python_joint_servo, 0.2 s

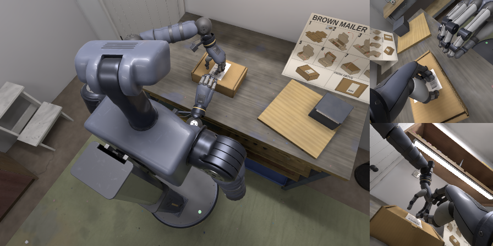R joints -3 16 -57 122 91 50 -100, 431 8 946, 92 13 -37, 37 5 93, 35, tips 15 22 125, 21 72 125, 4 72 125, -13 73 122, -27 75 109. L joints 75 23 -76 80 93 -78 -37, 532 32 909, -7 21 -98, 5 98 21, 33, tips 15 -23 125, 21 -71 126, 4 -71 126, -12 -71 122, -27 -73 109. Torso joints 671. Base. Camera -80 -258 1722, 32 29 -90, 49 -86 -11
right.servo_j([-0.046, 0.281, -1.003, 2.130, 1.582, 0.878, -1.740])
right.gripper.move(0.035)
right.move_thumb(0.015, 0.022, 0.125)
right.move_index(0.021, 0.072, 0.125)
right.move_middle(0.004, 0.072, 0.125)
right.move_ring(-0.013, 0.073, 0.122)
right.move_little(-0.027, 0.075, 0.109)
left.servo_j([1.302, 0.396, -1.318, 1.399, 1.622, -1.363, -0.647])
left.gripper.move(0.033)
left.move_thumb(0.015, -0.023, 0.125)
left.move_index(0.021, -0.071, 0.126)
left.move_middle(0.004, -0.071, 0.126)
left.move_ring(-0.012, -0.071, 0.122)
left.move_little(-0.027, -0.073, 0.109)
torso.move(0.671)
base.move(0.000, 0.000, 0.000)

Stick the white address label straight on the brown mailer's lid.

right.servo_j([-0.046, 0.282, -1.003, 2.129, 1.581, 0.878, -1.737])
right.gripper.move(0.036)
right.move_thumb(0.015, 0.022, 0.124)
right.move_index(0.021, 0.073, 0.125)
right.move_middle(0.004, 0.071, 0.125)
right.move_little(-0.028, 0.075, 0.109)
left.servo_j([1.287, 0.403, -1.349, 1.412, 1.618, -1.327, -0.646])
